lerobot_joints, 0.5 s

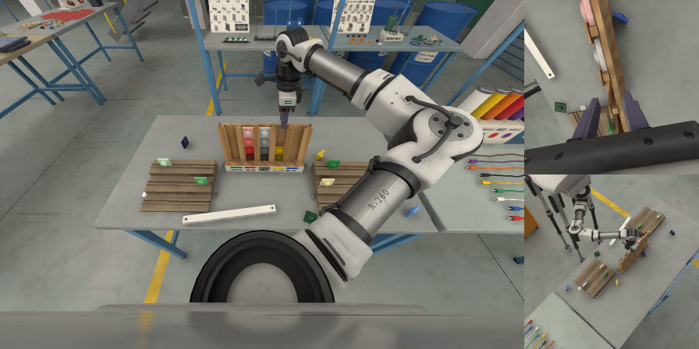R joints 58 105 -84 96 -75 95 -50, 753 -74 254, 0 -1 -100, 100 -2 0, 36. Torso joints 663. Base. Head 0 54. Camera 243 0 644, 58 0 -81, 0 -100 0
{"j1.pos": 57.8, "j2.pos": 105.1, "j3.pos": -83.8, "j4.pos": 95.8, "j5.pos": -74.6, "j6.pos": 94.6, "j7.pos": -49.5, "grip.pos": 33, "t1.pos": 662.8, "forward.pos": 0.0, "left.pos": 0.0, "turn_left.pos": 0.0, "pan.pos": 0.1, "tilt.pos": 54.5}

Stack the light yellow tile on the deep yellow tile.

{"j1.pos": 60.9, "j2.pos": 103.3, "j3.pos": -81.4, "j4.pos": 83.4, "j5.pos": -73.9, "j6.pos": 99.0, "j7.pos": -74.0, "grip.pos": 33, "t1.pos": 662.8, "forward.pos": -0.1, "left.pos": 0.1, "turn_left.pos": 0.0, "pan.pos": 0.1, "tilt.pos": 54.4}
